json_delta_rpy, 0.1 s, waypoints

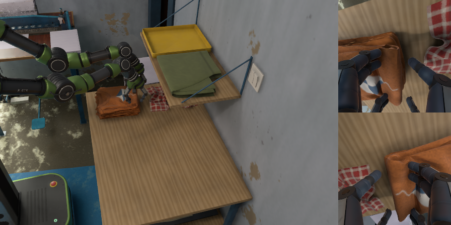R 716 80 945, -3 -4 -100, -97 23 2, 49, tips 0 -34 146, 12 32 147, -12 32 147. L 742 206 940, -10 -4 -99, 94 -34 -8, 49, tips 0 34 146, 12 -32 147, -12 -32 147. Base. Camera 450 -1131 2057, 26 67 -70, 95 -31 6

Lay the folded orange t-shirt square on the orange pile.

{"right": {"position": {"x": 3.2, "y": -0.1, "z": 7.3}, "rotation": {"roll": -0.1, "pitch": 0.7, "yaw": 0.0}, "thumb": {"thumb_x": 0.0, "thumb_y": 0.5, "thumb_z": 0.1}, "index": {"index_x": 0.0, "index_y": -0.3, "index_z": 0.1}, "middle": {"middle_x": 0.0, "middle_y": -0.4, "middle_z": 0.0}}, "left": {"position": {"x": 0.6, "y": 0.3, "z": 7.3}, "rotation": {"roll": 0.0, "pitch": 0.3, "yaw": 0.1}, "thumb": {"thumb_x": 0.0, "thumb_y": 0.3, "thumb_z": 0.0}, "index": {"index_x": 0.0, "index_y": 0.2, "index_z": 0.0}, "middle": {"middle_x": 0.0, "middle_y": -0.1, "middle_z": 0.0}}, "base": {"forward": -0.7, "left": -0.1, "turn_left": 0.1}}
